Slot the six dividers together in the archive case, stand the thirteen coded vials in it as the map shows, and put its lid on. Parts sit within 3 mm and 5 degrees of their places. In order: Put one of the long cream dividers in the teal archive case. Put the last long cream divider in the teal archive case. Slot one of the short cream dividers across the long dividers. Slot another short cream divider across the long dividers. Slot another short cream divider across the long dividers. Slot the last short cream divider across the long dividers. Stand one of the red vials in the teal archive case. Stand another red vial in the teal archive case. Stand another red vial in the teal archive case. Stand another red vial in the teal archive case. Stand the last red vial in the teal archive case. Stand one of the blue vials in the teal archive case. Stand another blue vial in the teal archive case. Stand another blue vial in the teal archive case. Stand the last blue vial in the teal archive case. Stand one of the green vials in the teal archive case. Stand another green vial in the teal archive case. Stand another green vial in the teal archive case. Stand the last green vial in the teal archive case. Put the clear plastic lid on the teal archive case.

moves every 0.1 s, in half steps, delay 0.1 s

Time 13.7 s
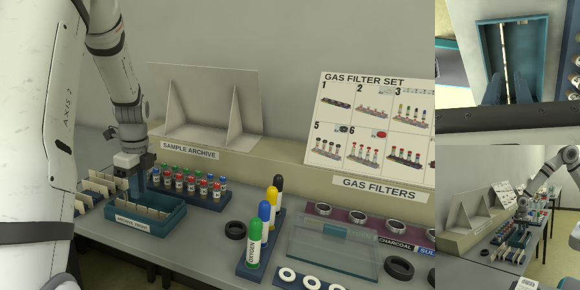C522 R450603415500600501541499591021e454481347

R428494582
R427502584
R426506585
R425510585
R428514582
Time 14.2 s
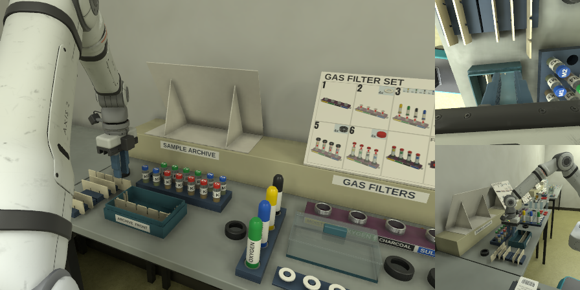C522 R432601436501600499542500591021e445492358

R434520575
R443524565
R461524545502502501500
R479520523
R493512509
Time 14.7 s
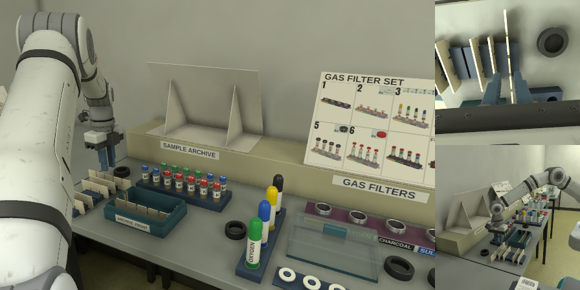C522 R416606453501600499542500591021e436509370

R499506502
hold
hold
hold
hold
R500522500
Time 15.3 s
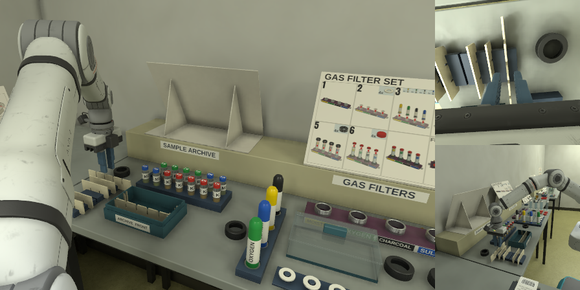C522 R415608454500600500542500591021e436511371

R500542500
R500552500
R500542500500500500480
R500526500
R500514500
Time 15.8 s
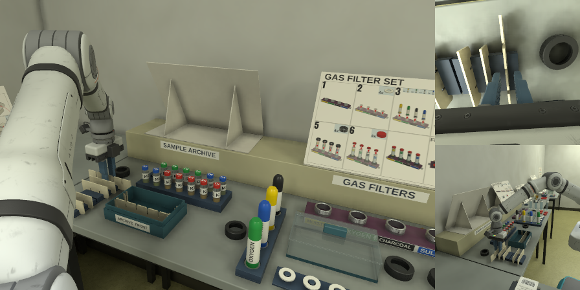C522 R415616454500600500542500591021e435515374

hold
hold
hold
hold
hold
R500482500
